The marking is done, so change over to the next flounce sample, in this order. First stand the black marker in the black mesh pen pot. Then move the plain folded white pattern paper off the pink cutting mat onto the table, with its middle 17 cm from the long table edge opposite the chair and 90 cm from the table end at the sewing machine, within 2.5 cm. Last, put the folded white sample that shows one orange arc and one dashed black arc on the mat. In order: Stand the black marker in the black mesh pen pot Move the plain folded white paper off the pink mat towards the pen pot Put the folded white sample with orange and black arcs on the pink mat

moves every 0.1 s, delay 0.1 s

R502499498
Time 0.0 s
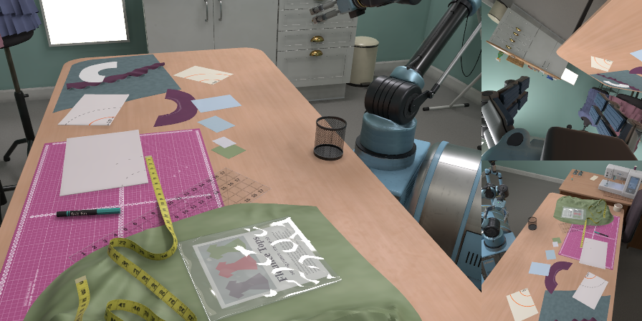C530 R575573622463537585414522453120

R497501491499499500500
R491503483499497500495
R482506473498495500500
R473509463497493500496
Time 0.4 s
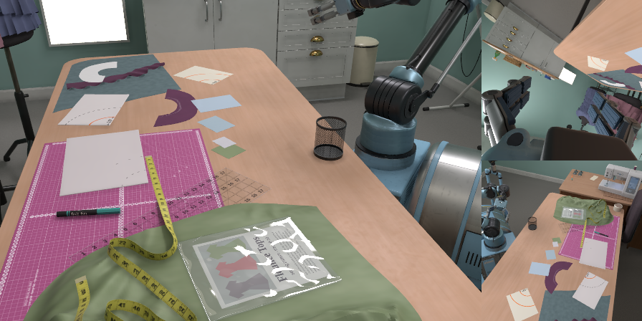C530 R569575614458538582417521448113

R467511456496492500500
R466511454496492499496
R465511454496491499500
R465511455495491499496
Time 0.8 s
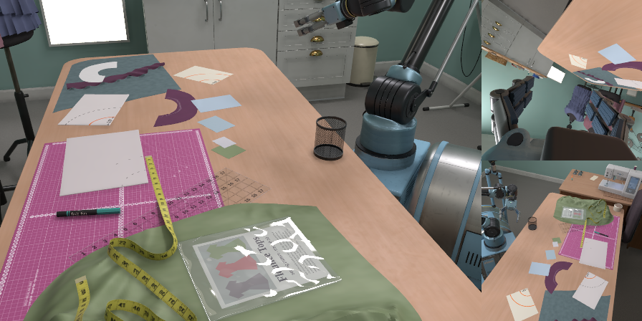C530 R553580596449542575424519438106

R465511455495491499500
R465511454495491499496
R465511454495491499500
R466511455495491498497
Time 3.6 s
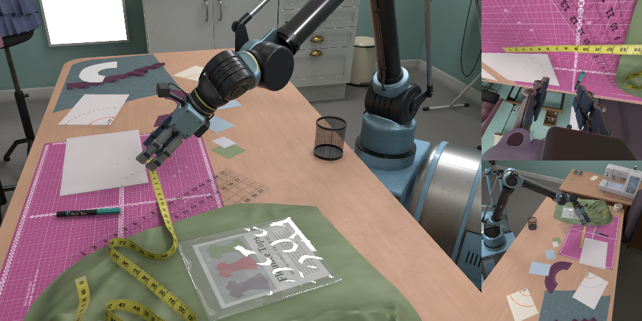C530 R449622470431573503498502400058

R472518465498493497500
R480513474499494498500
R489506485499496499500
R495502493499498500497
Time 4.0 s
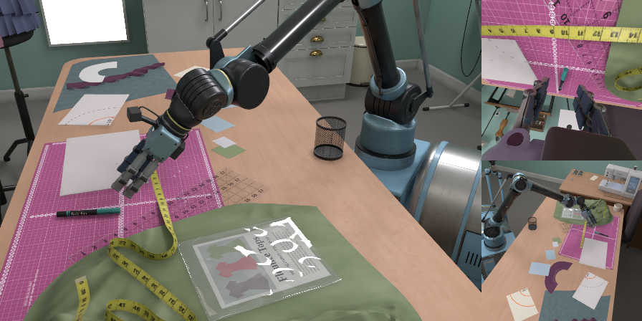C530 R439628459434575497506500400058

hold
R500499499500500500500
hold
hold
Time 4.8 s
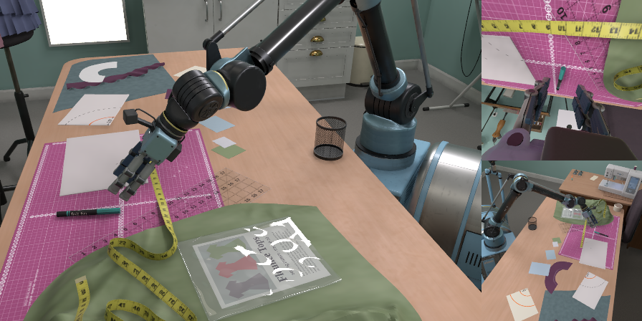C530 R439628458434575496506500400055

R502499499
hold
hold
R500500499500500500495
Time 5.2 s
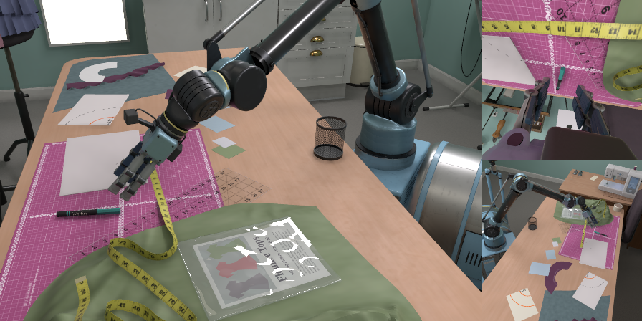C530 R439628458434575496506500400055

R494505499
R487512499500500500486
R480519500500499500500
R477524500500499500494
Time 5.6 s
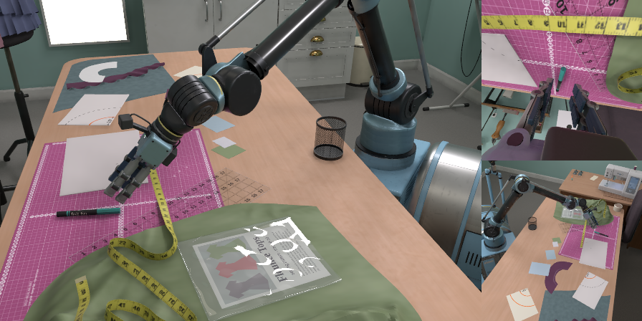C530 R434633458434575496507500400041

R480523500
R487519499
R493516499
R498513500
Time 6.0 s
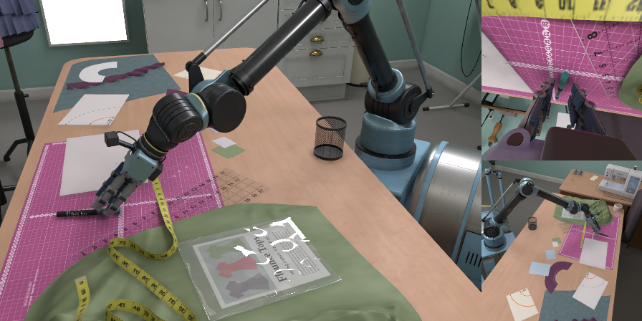C530 R427642458434575495507500400036

R500507500
R500506499500500500464
hold
hold
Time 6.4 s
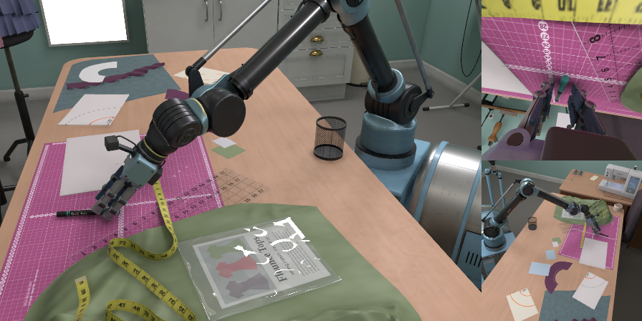C530 R427643459434575496507501400012

R500505498
hold
hold
R500494499498501499500
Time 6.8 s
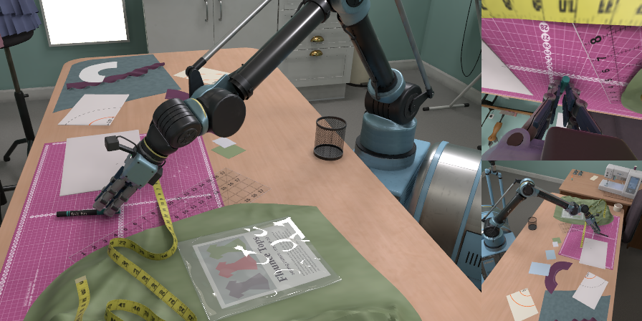C530 R427643459434575495507500400012

R501481499495502499500
R506464502493504499500
R513455506490506499500
R521458510487507498500
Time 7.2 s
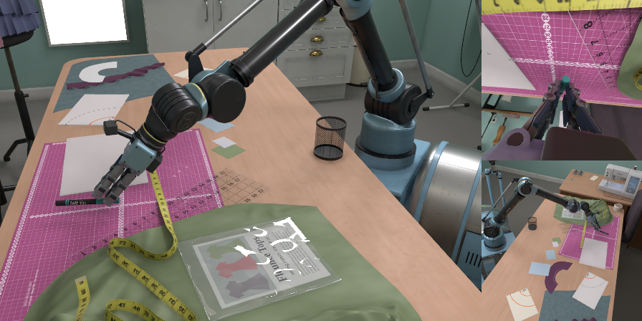C530 R429631460435575492501490400012

R527467513485508497500
R533474517484509497500
R537477519484510496500
R540478520484510495500
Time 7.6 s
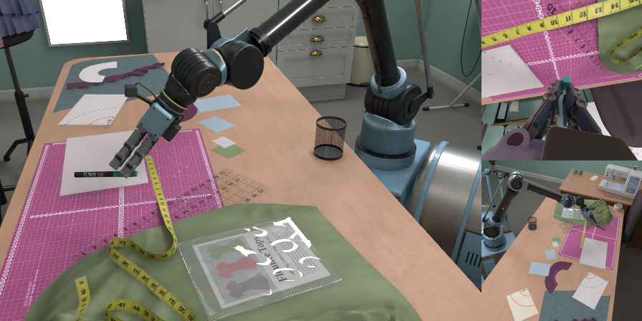C530 R442619467436575483487468406012

R540479520484510494500
R540479521484509493500
R540479521485509493500
R540479521485510493500
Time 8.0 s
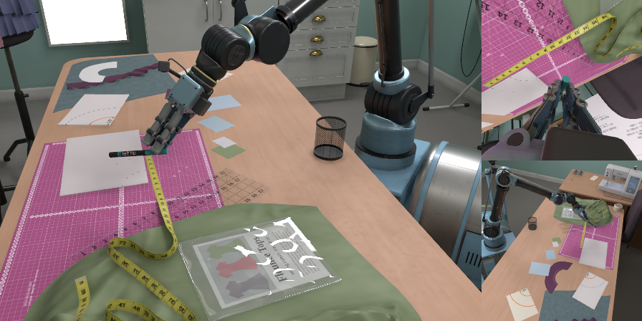C530 R462609476440575472469447421012

R540479520486510492500
R540479520486509491500
R540479520486509491500
R540481521486510491500
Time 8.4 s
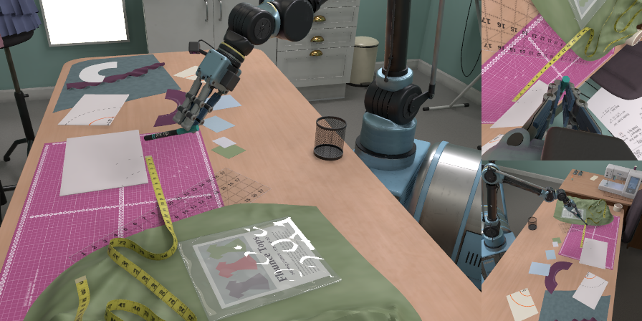C530 R477602484445576465454437437012

R540482521487510490500
R540484521487509489500
R541485521487509489500
R542487521488510489500
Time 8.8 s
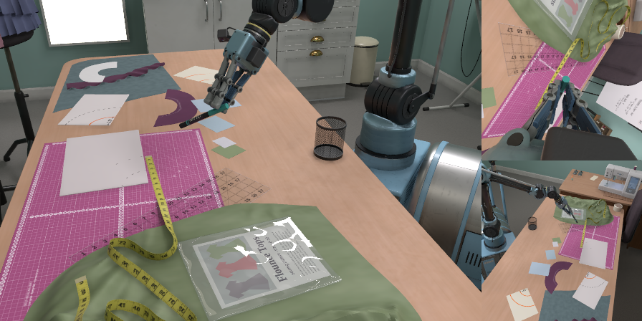C530 R494595493450576458437435458012

R542488521489510488500
R542490521489509488500
R542492521489509487500
R542493521490510487500
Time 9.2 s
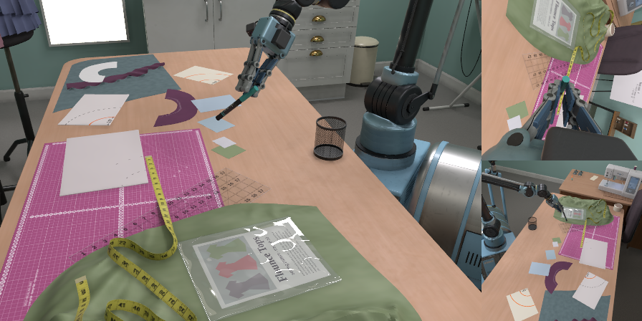C530 R512591503457576451421442479012

R543494521490510487500
R544496522491509486500
R544498523491509485500
R544499522492509485500
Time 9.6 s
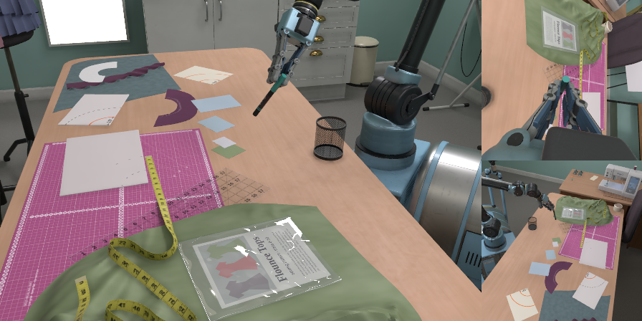C530 R530589512465576446410457499012

R544500522492510485500
R544501522493510485500
R545502522493509485500
R545501522494509484500
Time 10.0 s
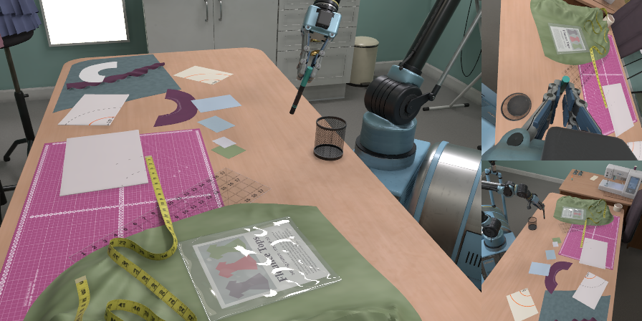C530 R549590522472576441404478517012

R543501521495509484500
R535500517496508487500
R526500512497505490500
R515500506499503494500
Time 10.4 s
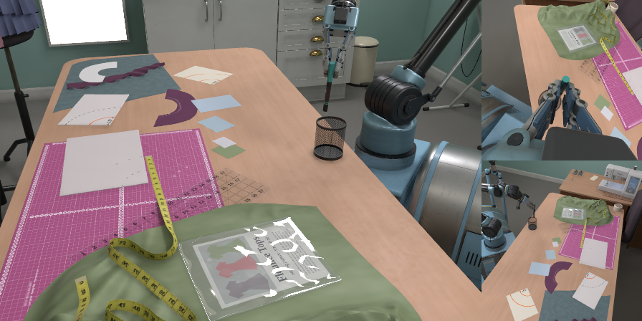C530 R563591530480576438404498529012

R507500502
hold
hold
hold
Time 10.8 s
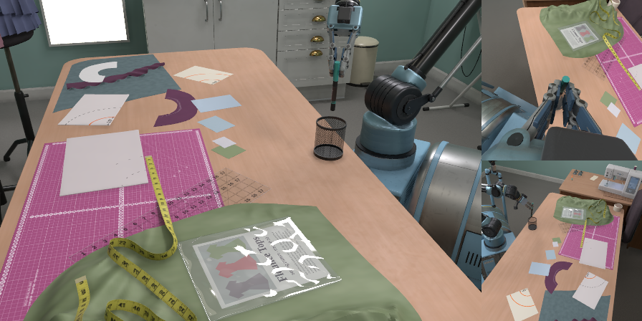C530 R565591531481577439405500530012

R501499498
hold
R501499497
hold
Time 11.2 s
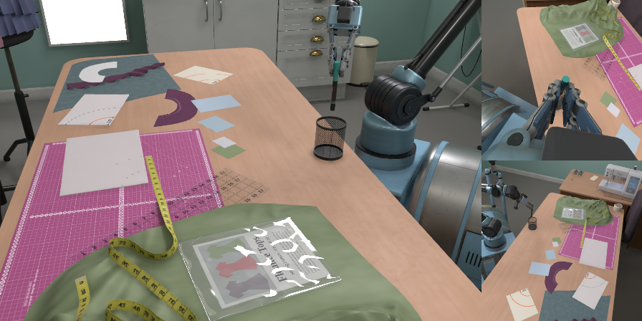C530 R565591530481577439405500530012

hold
R502500498
hold
hold
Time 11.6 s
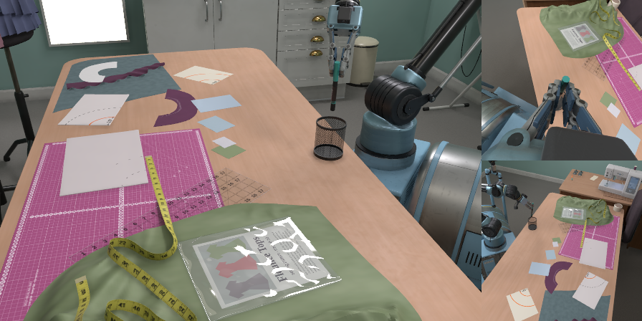C530 R565591530481577439405500530012

R501507499
R501517499
R501528499
R502536499
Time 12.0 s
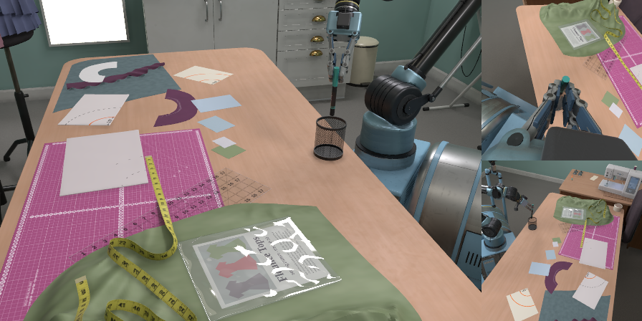C530 R565598530481576438405500530012

R502540499
R502539500
R501531500
R501523499
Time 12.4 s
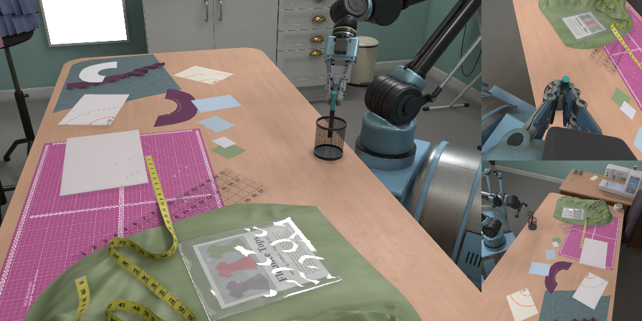C530 R565615531481576438405500530012

R501517498
R502514499501500500517
R502508499
hold
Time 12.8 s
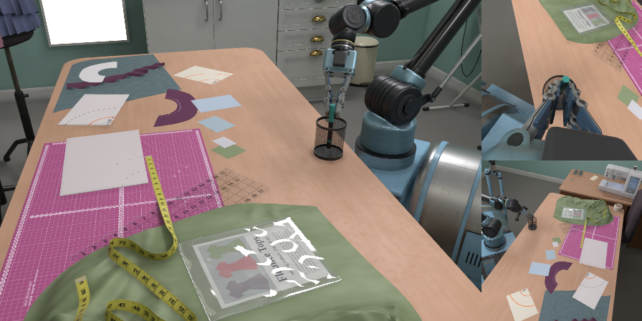C530 R565620531481577439405500530027

hold
hold
hold
hold
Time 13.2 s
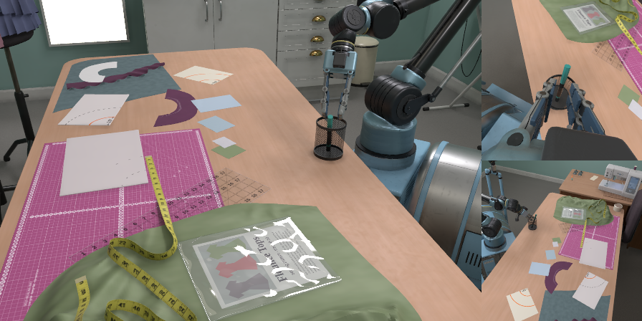C530 R565620531481577439405500530029

R501488500
R501475501
R501461503
R497453503500500500504
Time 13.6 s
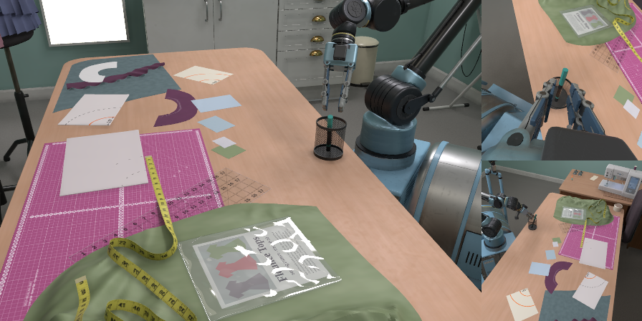C530 R565611532481577439405500530029

R480458501500504500500
R462471498500508500506
R450485496499510500500
R445495494499511501505
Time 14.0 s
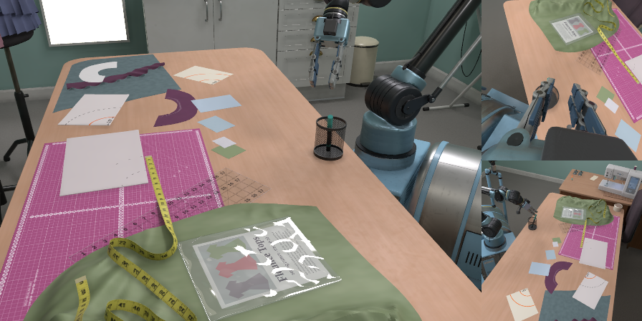C530 R551597532476577440408500538037

R443501494500512501500
R443502494500512500505
R443503494500513500500
R443505494500513501504
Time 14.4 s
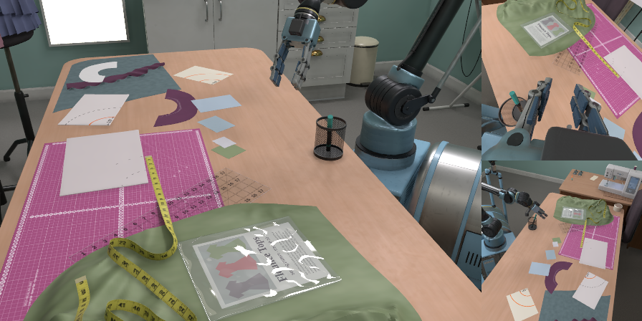C530 R527598530466576445415501553047

R444507494501512501500
R444508495501512501505
R444509494500512501500
R444510494500512501504
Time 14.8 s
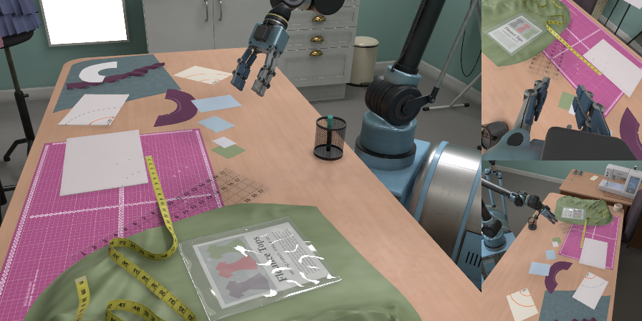C530 R502601528457576452426500567056

R444512495500512501500
R445513495500511501504
R446514495500511500500
R446515495501511500504
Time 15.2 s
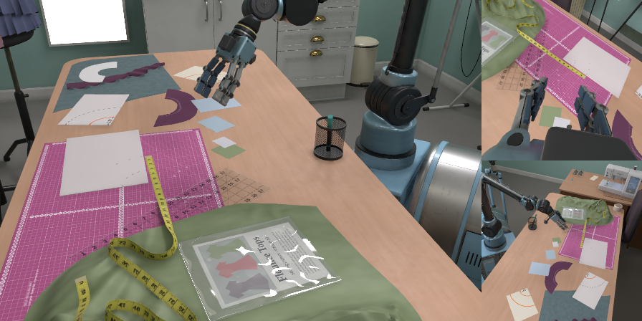C530 R479607527450576459437501578064

R446516495501511501500
R446516494500511501505
R446517494500511501500
R446517495500511501504
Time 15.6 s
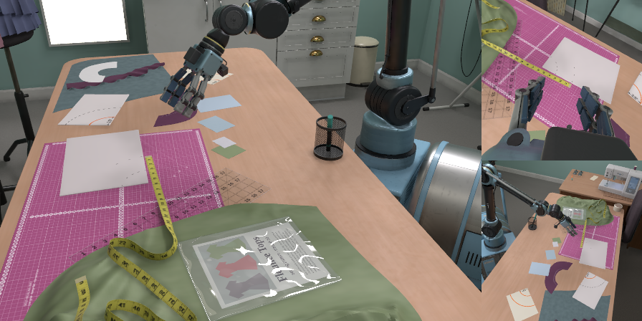C530 R452615525443576468452500587076

R446517495500512500500
R446516495500512500504
R446516494500511501500
R449515495501511501503
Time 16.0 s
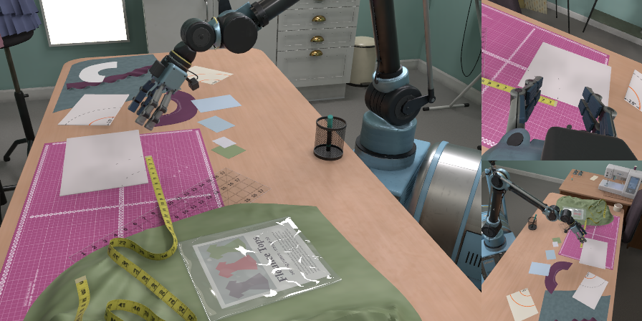C530 R429622523438576478466501594083

R460512496501509501500
R473508497500506501500
R486504498500503501500
R494501498
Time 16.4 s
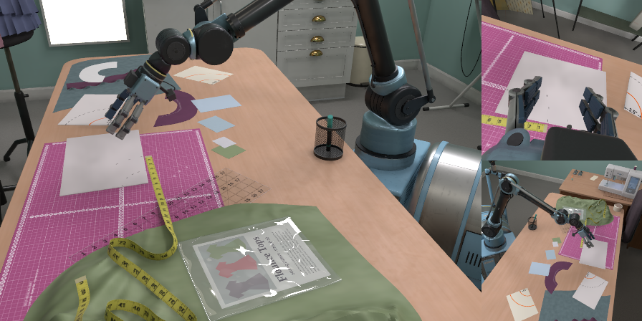C530 R419625523437575483474500596084

hold
hold
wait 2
R501499500
R501499501
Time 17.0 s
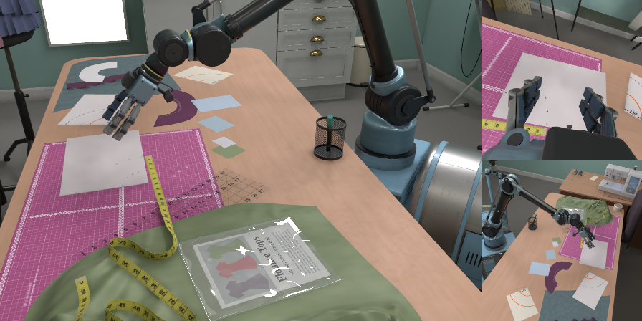C530 R418625523436575483474500596084

hold
hold
hold
R495505498
R489512497500501500500
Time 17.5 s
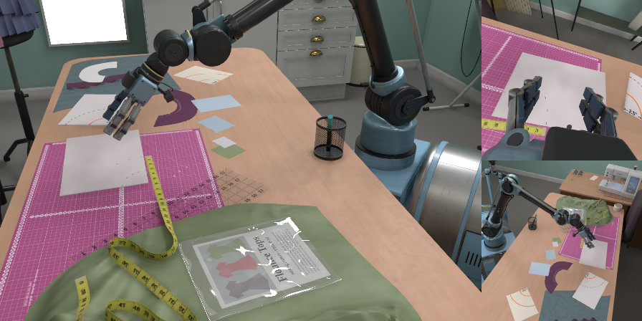C530 R418625523436575483474500596084

R482520495
R480524494
R479526495
R481523496
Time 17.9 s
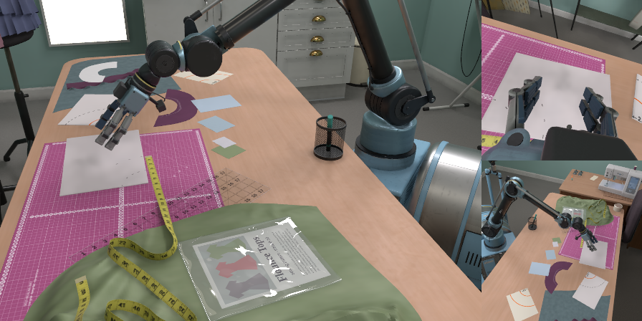C530 R409636521436575483474500597084

R488519497
R495516498
R499513499
R500511500500500500490
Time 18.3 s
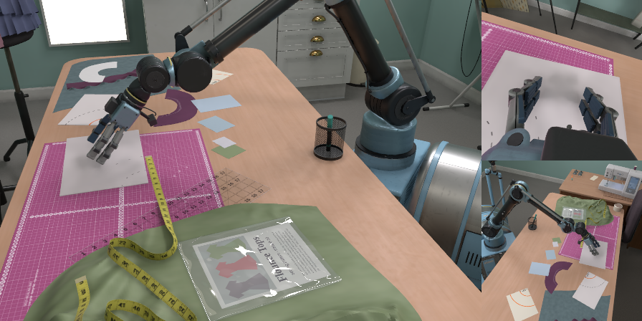C530 R405644520436575483474500597084

R501506503
R500505506500500499490
R499505508500500499490
R499505510500501499490
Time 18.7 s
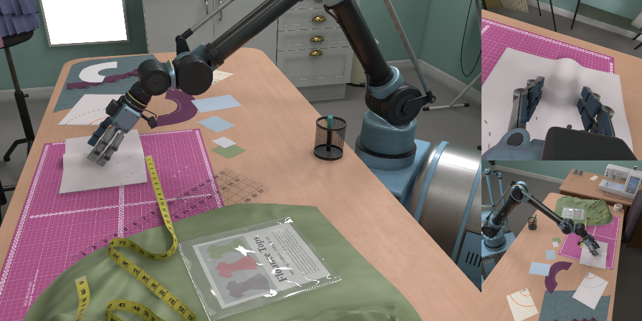C530 R406643522436575483474500597070

R498505511500501500490
R497505511500500500490
R497505510501500500490
R497505509501501500490
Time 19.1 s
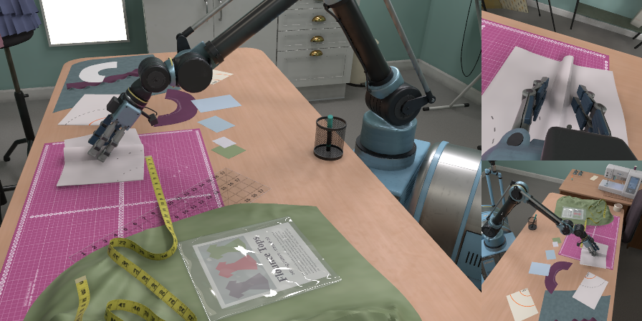C530 R405643526436575482474501597053

R497505507502501500490
R498505505502500500490
R498504503502500500490
R498502502502500500490
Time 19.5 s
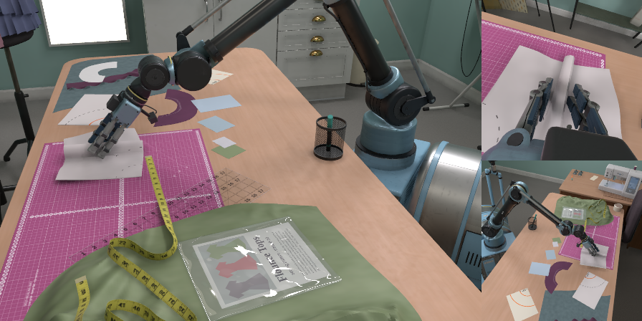C530 R405643528436575482475501597041

R499495500502500500490
R499486500501500500490
R500474500501500500490
R500465500
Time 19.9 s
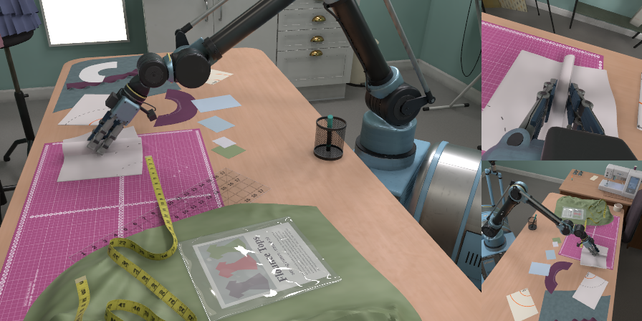C530 R404637529437576483475500597021

R501456499500500501497
R501450499
R501447499
R500449499
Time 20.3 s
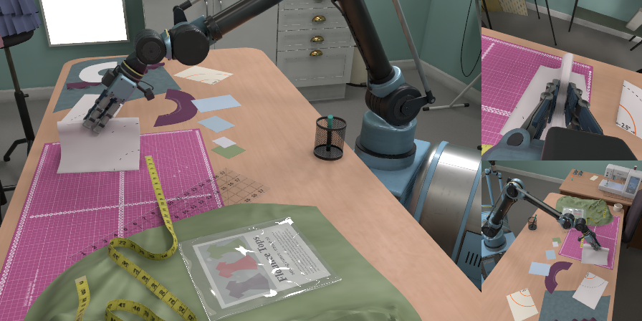C530 R404620528436575483475500597019

R500457499
R501468499
R501482499
hold
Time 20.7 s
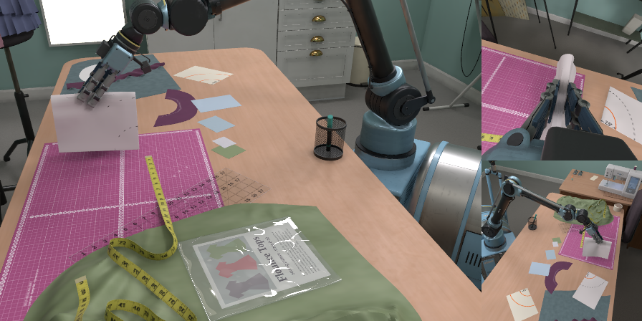C530 R404604528436575483475500597019

hold
hold
hold
hold
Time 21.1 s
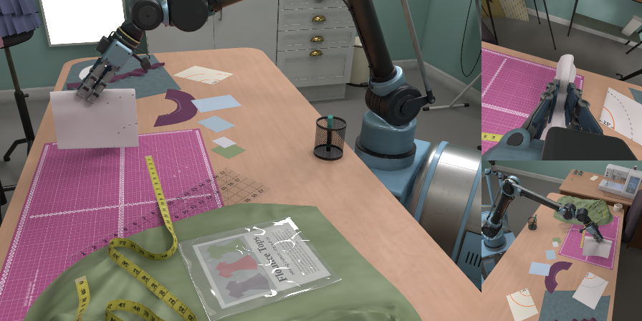C530 R404604528436575483475500597019

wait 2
R511499503
R523499507
R537497512501500499500
R546498516
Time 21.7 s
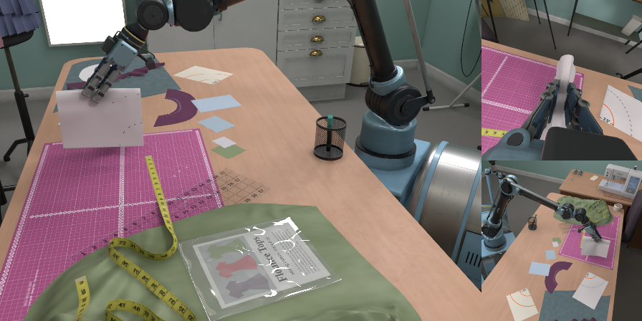C530 R413604531436575483475500597019

R552498518500499499500
R553499518500499499500
R553498517
R554498517501499498500
